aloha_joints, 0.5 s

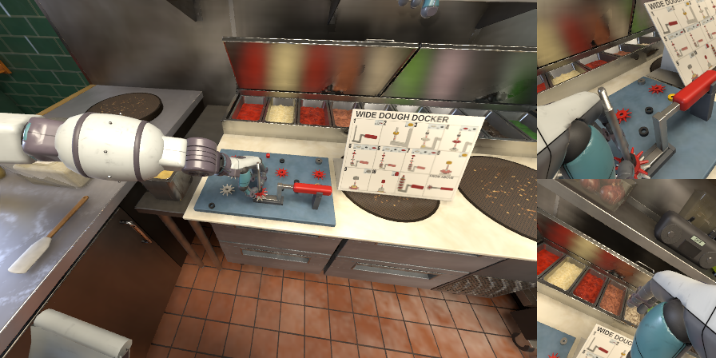R joints 112 35 -53 102 68 -112 54, 682 -125 1461, 0 0 -100, 100 0 0, 119, tips 21 -14 152, 30 130 154, 6 130 155. L joints 107 67 -115 129 42 -37 77, 566 160 978, -4 -32 -95, -97 24 -4, 6, tips 24 -38 133, 27 -73 135, 9 -56 79. Torso joints 526. Base. Head 14 48. Camera 157 20 1500, 65 17 -74, 25 -97 0
[1.870, 1.163, -2.005, 2.245, 0.734, -0.638, 1.341, 0.05, 0.024, -0.038, 0.133, 0.027, -0.073, 0.135, 0.009, -0.056, 0.079, 1.953, 0.614, -0.916, 1.779, 1.185, -1.947, 0.946, 1.00, 0.021, -0.014, 0.152, 0.030, 0.130, 0.154, 0.006, 0.130, 0.155, 0.526, 0.000, 0.000, 0.000, 0.253, 0.833]

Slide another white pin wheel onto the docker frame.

[1.928, 1.081, -2.056, 2.021, 0.922, -0.536, 1.179, 0.18, 0.024, -0.028, 0.134, 0.025, -0.087, 0.135, 0.009, -0.053, 0.090, 1.950, 0.615, -0.917, 1.779, 1.185, -1.945, 0.946, 1.00, 0.021, -0.014, 0.152, 0.030, 0.130, 0.154, 0.006, 0.130, 0.155, 0.527, 0.000, 0.000, 0.000, 0.252, 0.830]
